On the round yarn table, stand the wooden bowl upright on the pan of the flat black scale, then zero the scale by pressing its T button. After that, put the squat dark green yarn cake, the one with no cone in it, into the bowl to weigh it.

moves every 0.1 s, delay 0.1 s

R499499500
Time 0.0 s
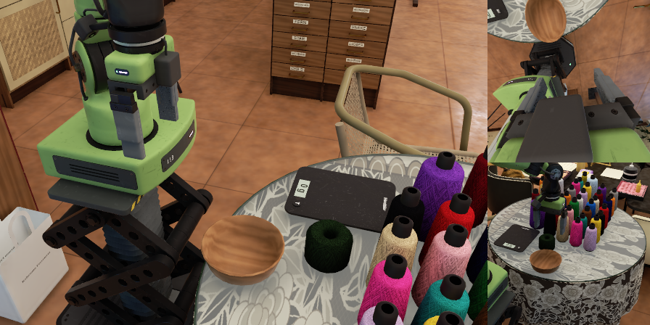C536 R468582382500600500469500405094e443502438

R502506499501502499500
R505517497503506498460
R509529494505510497460
R512537491506513496460
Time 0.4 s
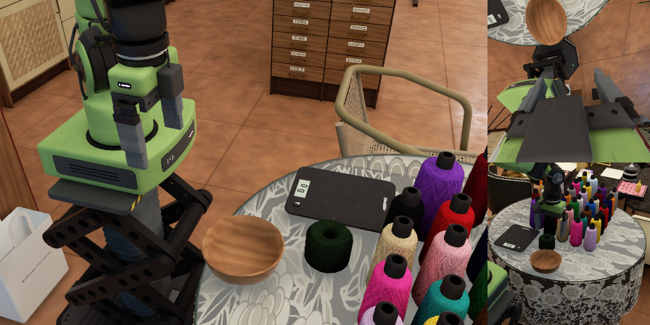C536 R470587381502600503463503407094e444503436

R513541490506515495500
R513541491506515495460
R514542492507515495465
R514542491507515495500
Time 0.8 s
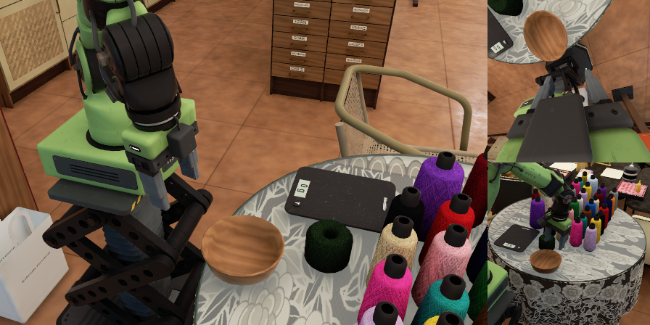C536 R476605377509599512445515418055e450508421

R513539492506515495500
R511533494506515495500
R510532497504511496500
R509536499
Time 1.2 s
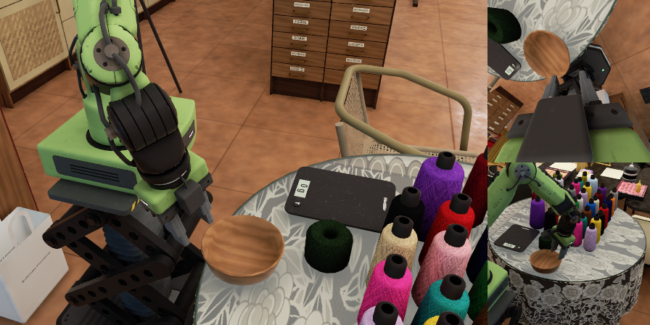C536 R482622374519596518430526434041e453517406

R508532502500501499500
R505522503
R502511502
hold
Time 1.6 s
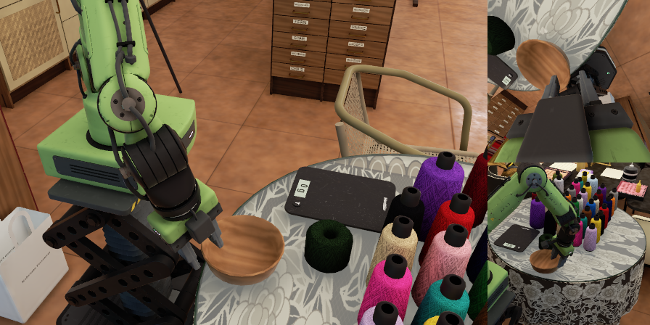C536 R485634375521596519429528436041e457525398

hold
hold
hold
hold
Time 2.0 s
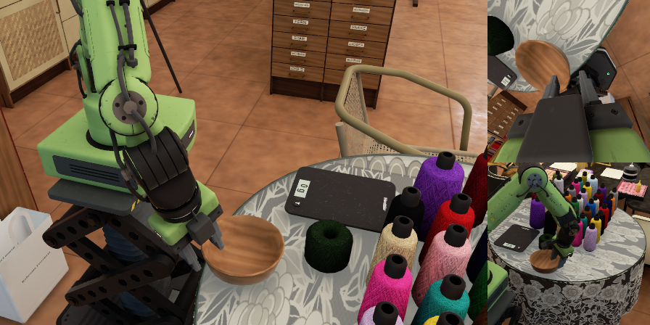C536 R485635375521596518429528436041e457525397

R499498501
hold
R499498501
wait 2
R501508502
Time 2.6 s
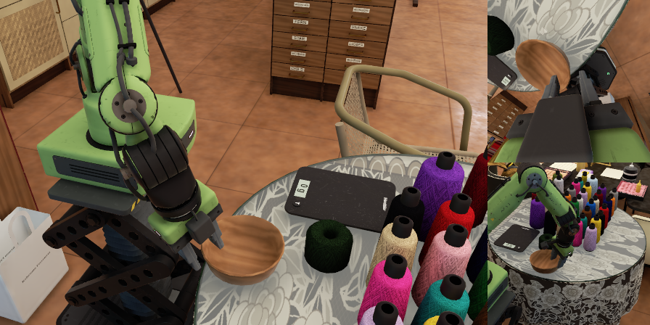C536 R485634375521596518429528436041e457525397

R503517504
R505522505
R505522505
R504519504
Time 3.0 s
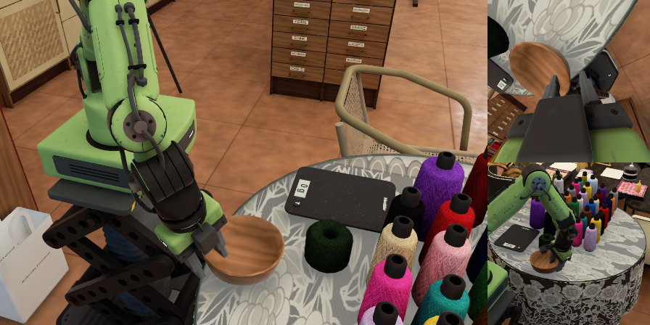C536 R486642376521596519429528436041e460529395

R502514503
R501507502
hold
hold
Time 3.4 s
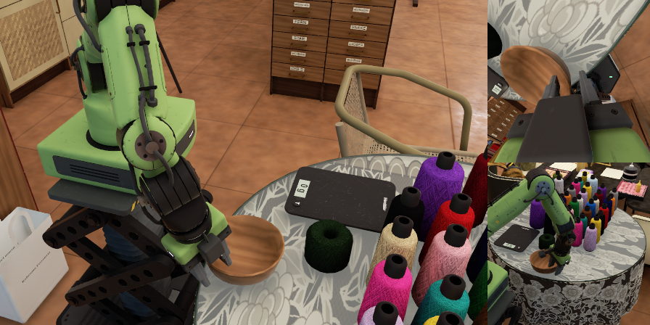C536 R488648377521596519429528436041e462533392

R499499500500500500460
hold
hold
hold
hold
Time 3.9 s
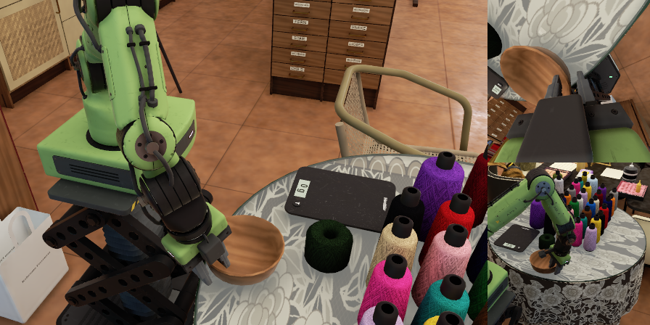C536 R488648377521596519429528436025e462533392

hold
hold
hold
hold
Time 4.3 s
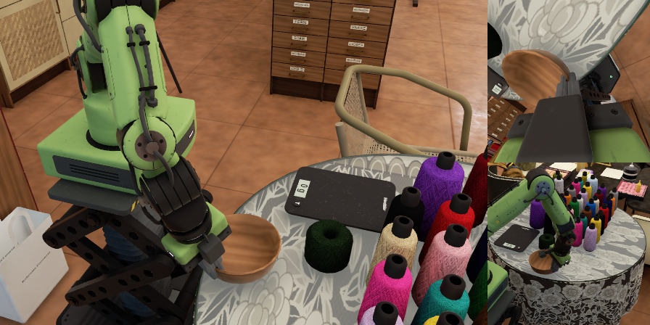C536 R488648377521596519429528436004e462533392

hold
R499484501
R499468501
R500455501
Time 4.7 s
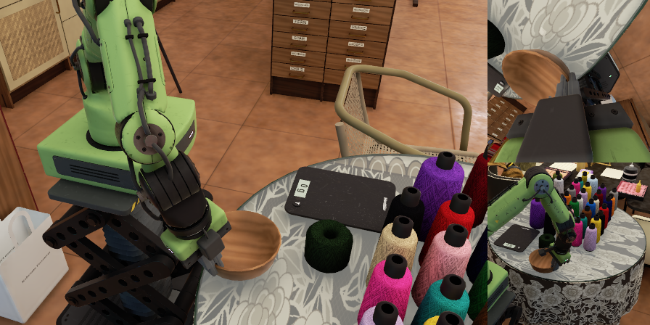C536 R488643377520596518429527436004e462532393

R503451503
R515459512
R529472523
R539486530
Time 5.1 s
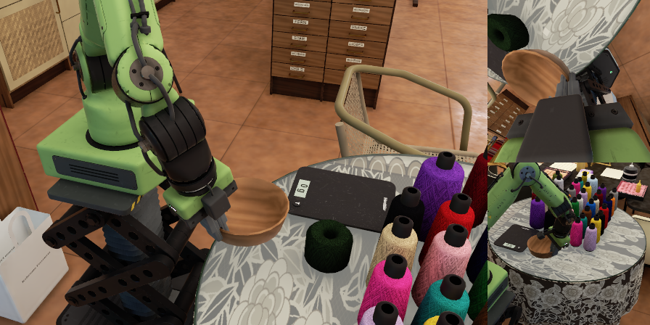C536 R492625381520596518428527436004e458520404

R542495532
R543499532
R543499532
R543498533
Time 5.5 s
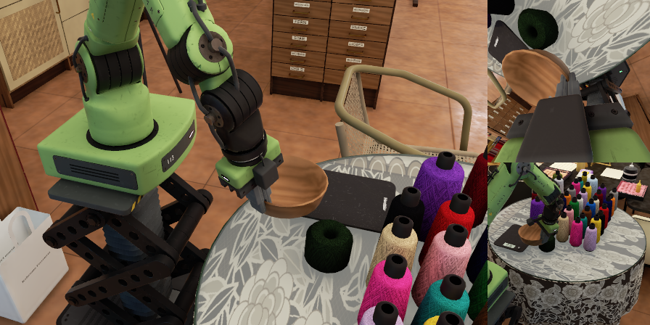C536 R511624394520596518428527436004e466518411

R542498533
R542498532
R543499532
R543500532
